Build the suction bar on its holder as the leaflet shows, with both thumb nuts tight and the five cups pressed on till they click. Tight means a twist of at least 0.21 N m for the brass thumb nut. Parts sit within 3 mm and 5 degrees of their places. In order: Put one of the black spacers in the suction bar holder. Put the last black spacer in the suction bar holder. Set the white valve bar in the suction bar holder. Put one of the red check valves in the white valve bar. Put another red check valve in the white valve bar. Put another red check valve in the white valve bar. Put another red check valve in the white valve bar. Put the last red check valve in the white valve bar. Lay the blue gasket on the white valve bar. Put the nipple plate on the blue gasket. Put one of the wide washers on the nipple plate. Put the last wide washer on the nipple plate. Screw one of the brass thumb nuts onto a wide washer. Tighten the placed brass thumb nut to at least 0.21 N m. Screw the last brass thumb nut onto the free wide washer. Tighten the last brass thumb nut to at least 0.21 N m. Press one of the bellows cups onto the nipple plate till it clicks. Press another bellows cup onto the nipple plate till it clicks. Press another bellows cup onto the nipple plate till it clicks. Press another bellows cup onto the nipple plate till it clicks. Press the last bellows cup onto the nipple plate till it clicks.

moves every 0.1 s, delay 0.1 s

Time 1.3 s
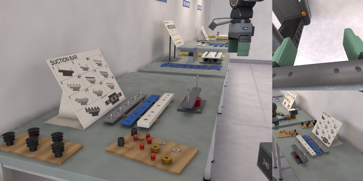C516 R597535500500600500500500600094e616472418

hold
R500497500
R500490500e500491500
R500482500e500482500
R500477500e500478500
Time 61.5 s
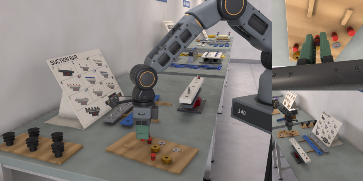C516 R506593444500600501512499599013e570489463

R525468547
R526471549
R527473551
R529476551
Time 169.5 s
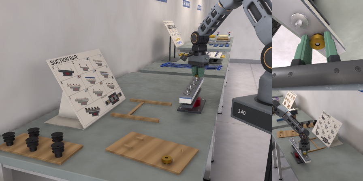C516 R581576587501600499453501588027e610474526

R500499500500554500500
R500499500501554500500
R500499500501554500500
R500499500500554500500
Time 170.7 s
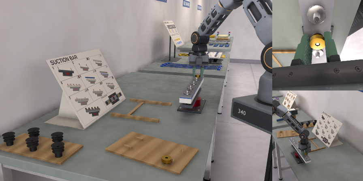C516 R581576587500600499596500472027e610474526

R500499500500554499500
R500499500500554499500
R500499500500555500500
R500499500500555500500
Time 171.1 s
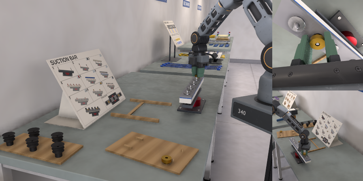C516 R581576587501600500545499411027e610474526

R500499500500554500500
R500499500500554500514
R500499500500555500511
R500499500500551500500
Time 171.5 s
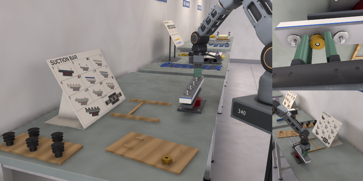C516 R581576587500600499466500406027e610474526

R500499500500532500500
hold
hold
hold
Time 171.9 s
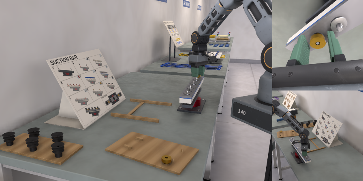C516 R581576587500600500425500434038e610474526

hold
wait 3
R500501500
hold
hold
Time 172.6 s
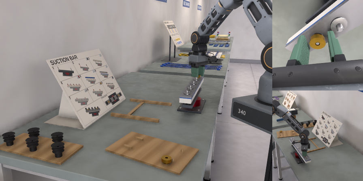C516 R581576587500600500426500433038e610474526

hold
R500500499500479500500
R500500500500457500500
R500500500500448500500
R500500500500448500500
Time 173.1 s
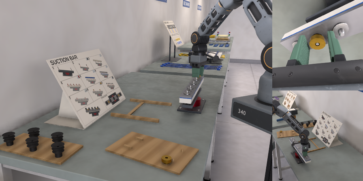C516 R581576587500600500450500414038e610474526

R500500500500448500500
R500500500500447500500
R500500500500447500500
R500500500500447500500
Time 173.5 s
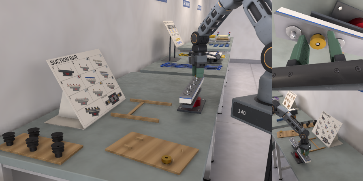C516 R581576587500600500525500403038e609474526

R500500500500448500500
R500500500500448500500
R500500500500447500500
R500499500500448500500
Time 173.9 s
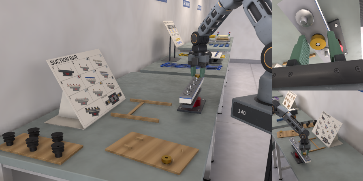C516 R581576587500600500591500458038e610474526

R500499500500448500500
R500500500500448500500
R500500500500448500500
R500500500500448500500
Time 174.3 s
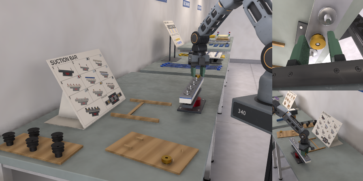C516 R581576587500600500597500526038e610474526

R500500499500448500500
R500500500500447499500
R500500500500448499500
R500500500500448500500
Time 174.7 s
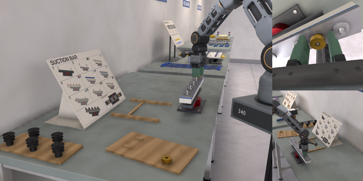C516 R581576587500600500550500586038e610474526

R500500500500447500500
R500500500500447500500
R500500500500448500500
R500500500500448500500
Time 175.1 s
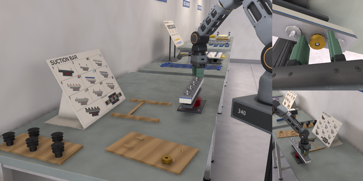C516 R581576587500600500465500594038e609474526

R500500500500448500500
R500500500500448500484
R500500500500448500500
R500499500500451500500
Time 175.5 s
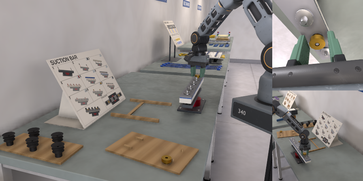C516 R581576587500600500414500550038e610474526

R500499499500469500500
R500500499500489500500
hold
hold
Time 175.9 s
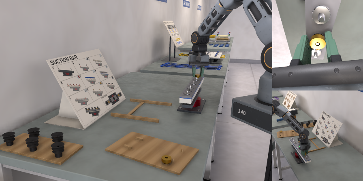C516 R581576587500600500400500506030e610474526

hold
hold
R500500500500522500490
R500500500500544500500
R500500500500552500500
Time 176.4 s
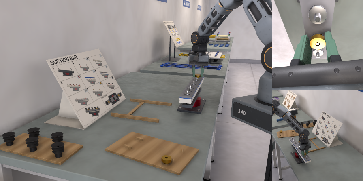C516 R581576587500600500407500537029e610474526

R500500500500552500500
R500500500500553500500
R500500500500553500500
R500500500500553500500
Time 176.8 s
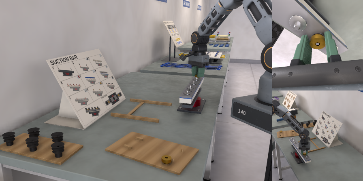C516 R581576587500600500460500592029e610474526

R500500500500552500500
R500500500500552500500
R500500500500552500500
R500500500500553500500
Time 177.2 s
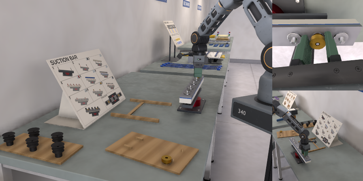C516 R581576587500600500536500593029e610474526

R500500500500553500500
R500500500500552500500
R500500500500553500500
R500500500500552500500
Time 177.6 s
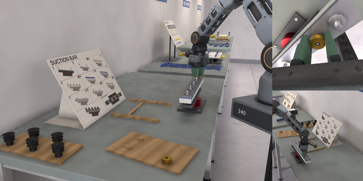C516 R581576587500600500587500549029e610474526

R500500500500552500500
R500500500500553500500
R500500500500553500500
R500500500500552500500
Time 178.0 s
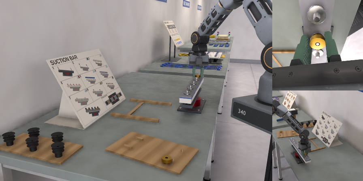C516 R581576587500600500593500464029e610474526

R500500500500550500500
R500500500500539500500
R500500500500525500500
R500500500500499500500
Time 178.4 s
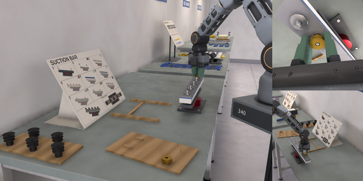C516 R581576587500600500562499421027e610474526

hold
R500500500500496500504
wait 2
R500500500500503500500
R500500500500508500500
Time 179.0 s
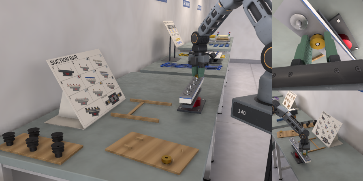C516 R581576587500600499565499424027e610474526

R500500500500511500500
R500500500500511500500
R500500500500508500500
hold
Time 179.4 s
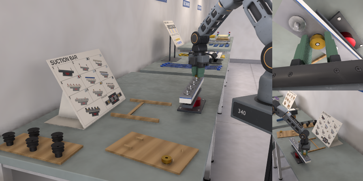C516 R581576587500600499555499417028e610474526

hold
R500500500500501500514
R500500500500501500512
hold
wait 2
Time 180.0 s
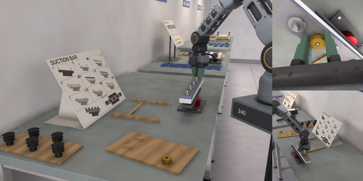C516 R581576587500600499553499415032e610474526

hold
hold
hold
R498488496
R496478490500498500503
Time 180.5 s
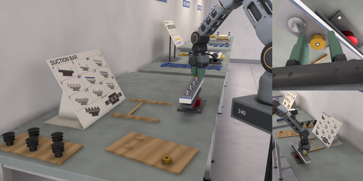C516 R581576587500600499552499415040e610474526

R491481474500488500500
R485492458500477500500
R480498446500472500500
R479500439500471500503
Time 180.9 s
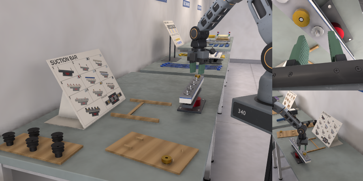C516 R576569574500600500570500429043e610468518

R479500438500471500500
R478501438499471500500
R478501438499472500500
R478501438499472500500
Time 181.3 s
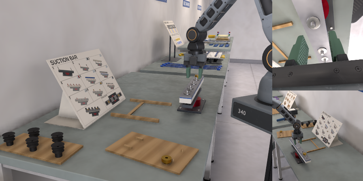C516 R567570547501600500594499465043e610462504

R478500438499470500500
R478500438499468500500
R477500437499467500500
R477501437499468500500
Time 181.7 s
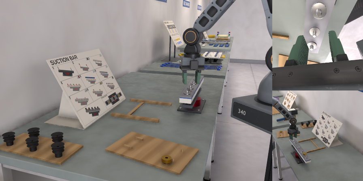C516 R558570520501600500600499510043e611460493

R477501437499469501500
R478501437499469501500
R478502437499469500500
R477504438499468500500
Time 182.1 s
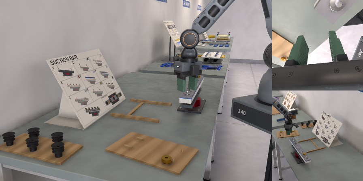C516 R547570490501600501581499558043e607460484

R477508438499468500500
R478511438499469500500
R478514438499470500500
R478517440499471500500
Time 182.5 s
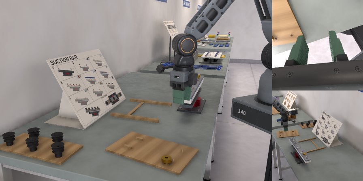C516 R539574467501600501551499586043e599463477

R478520440499470500500
R478523441499470501500
R479525442499471501500
R480525444499471500500
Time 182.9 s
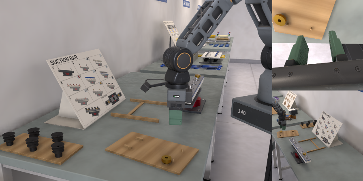C516 R530583441501600501509499600043e587471465

R482526451499473500500
R485526460499478500500
R491524475500487501500
R495521489
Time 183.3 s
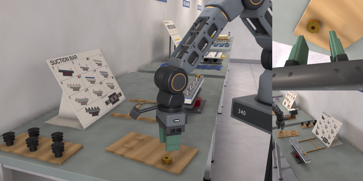C516 R523595421501600501473499596043e577486451

R498513497
R499505499499500500500
hold
hold
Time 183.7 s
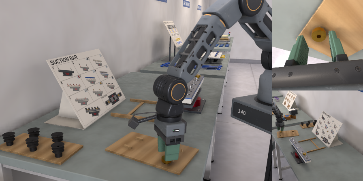C516 R523598420500600501472499596043e576488450

R498506502
R497510502
R498511502500501500500
R499509501
